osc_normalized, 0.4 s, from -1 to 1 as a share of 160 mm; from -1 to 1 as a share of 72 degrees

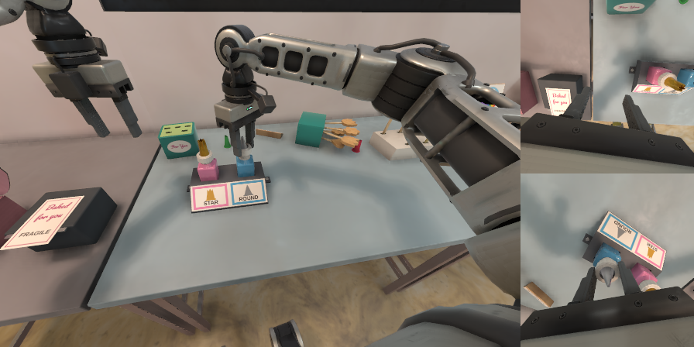R 494 -86 129, 0 0 -100, -61 79 0, 39. L 516 169 204, 0 0 -100, -28 -96 0, 59. Base. Head -16 42. Camera 120 -23 378, 71 -20 -67, -27 -96 0

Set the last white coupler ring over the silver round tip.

[-0.001, 0.002, -0.021, 0.000, 0.000, 0.000, 0.40, 0.000, 0.000, 0.000, 0.000, 0.000, 0.000, -0.07, 0.000, 0.000, 0.000, 0.000, 0.000]
